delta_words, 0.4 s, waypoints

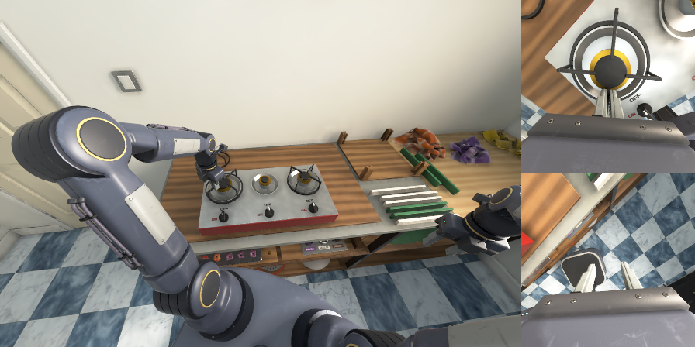R 521 522 177, 0 100 0, 87 0 -49, 46. L -186 567 433, 0 100 1, 79 0 -62, 4. Base. Head 19 48. Camera 1546, 0 75 66, 100 0 0

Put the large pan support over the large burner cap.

R right 0 tipaway 0 L down 5 cw 1 close 4 B500500500 E499500
